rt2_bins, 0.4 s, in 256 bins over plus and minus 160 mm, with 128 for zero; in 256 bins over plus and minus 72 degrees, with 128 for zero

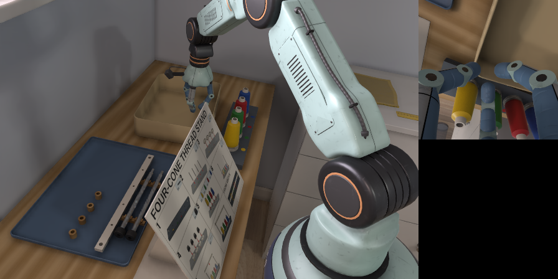R 399 -449 159, 0 0 -100, -8 -100 0, 20, tips 0 -19 146, 15 9 146, -16 9 146. Base. Camera 185 462 751, 13 -78 -61, -96 -24 10

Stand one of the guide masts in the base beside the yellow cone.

0 167 179 115 129 127 84 215 128 128 128 128 128 128 128 128 128 128 128 128
